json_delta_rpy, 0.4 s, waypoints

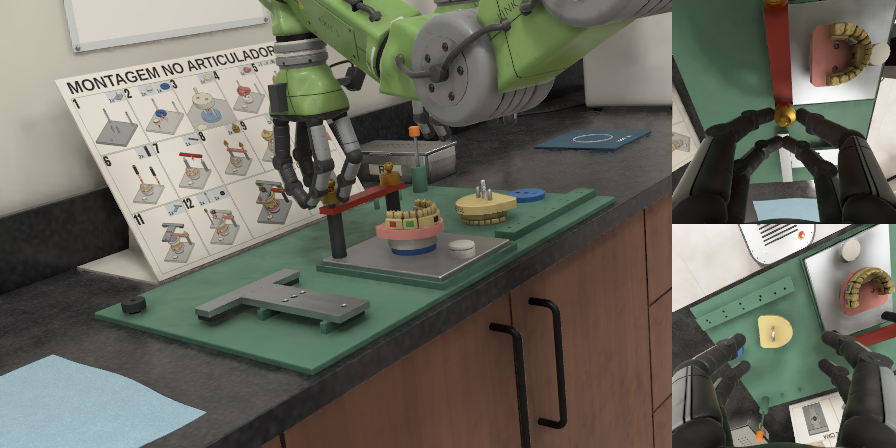R 475 -121 147, 0 0 -100, 33 94 0, 84, tips 18 -50 147, 18 50 147, -18 50 147, -18 -50 147. L 534 103 105, 0 1 -100, -100 8 0, 20, tips 19 19 146, 18 -17 146, -18 -7 146, -18 4 146. Base. Camera -194 808 327, 69 -68 -25, -72 -68 -13

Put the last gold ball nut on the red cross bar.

{"right": {"position": {"x": 0.2, "y": 1.1, "z": 0.1}, "rotation": {"roll": 0.0, "pitch": -0.2, "yaw": 0.0}, "thumb": {"thumb_x": 0.0, "thumb_y": -0.1, "thumb_z": 0.0}, "index": {"index_x": 0.0, "index_y": 0.3, "index_z": 0.0}, "middle": {"middle_x": 0.0, "middle_y": 0.3, "middle_z": 0.0}, "ring": {"ring_x": 0.0, "ring_y": -0.3, "ring_z": 0.0}}, "left": {"position": {"x": 3.1, "y": 0.2, "z": -1.1}, "rotation": {"roll": 0.0, "pitch": 0.1, "yaw": -11.8}, "grip": 0.03, "thumb": {"thumb_x": 0.0, "thumb_y": -24.1, "thumb_z": -11.0}, "index": {"index_x": 0.0, "index_y": 32.0, "index_z": -17.0}, "middle": {"middle_x": 0.0, "middle_y": 32.1, "middle_z": -21.0}, "ring": {"ring_x": 0.0, "ring_y": -32.0, "ring_z": -22.0}}, "base": {"forward": 0.0, "left": 0.2, "turn_left": 0.0}}
